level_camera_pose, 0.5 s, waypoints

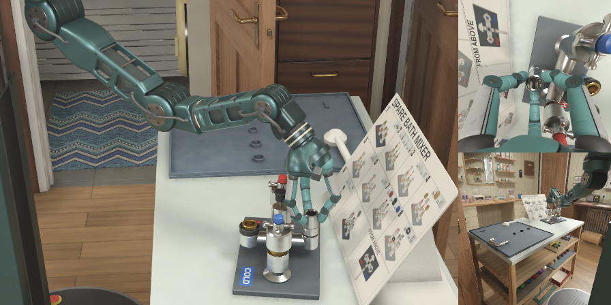R 159 844 1265, 7 98 -19, -91 14 40, 25, tips 0 -21 152, 18 10 151, -18 11 152. Base. Camera 956, 0 48 88, 100 1 0
R540711566507598481409514540025t500500500i500500500m500500500 B500500500

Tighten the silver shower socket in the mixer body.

R540711566508598481404512524031t500497500i502501500m498501500
